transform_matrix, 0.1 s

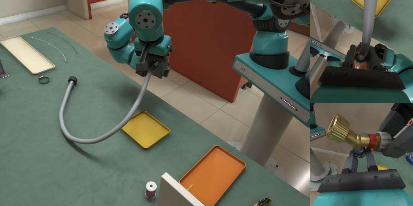R 685 -27 171, -45 89 -6, 83 44 33, 25. L 724 -1 217, -29 -11 -95, 60 -79 -9, 33. Camera 1038 581 617, -37 -67 -64, -90 43 6
right matrix: -0.322 0.834 -0.447 0.685 -0.094 0.442 0.892 -0.027 0.942 0.330 -0.064 0.171; gripper: 0.025
left matrix: 0.746 0.602 -0.285 0.724 0.599 -0.793 -0.108 -0.001 -0.291 -0.091 -0.952 0.217; gripper: 0.033

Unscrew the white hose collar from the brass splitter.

right matrix: -0.326 0.832 -0.449 0.685 -0.096 0.443 0.891 -0.026 0.941 0.334 -0.064 0.171; gripper: 0.000
left matrix: 0.734 0.597 -0.324 0.723 0.613 -0.787 -0.064 -0.001 -0.293 -0.152 -0.944 0.216; gripper: 0.000
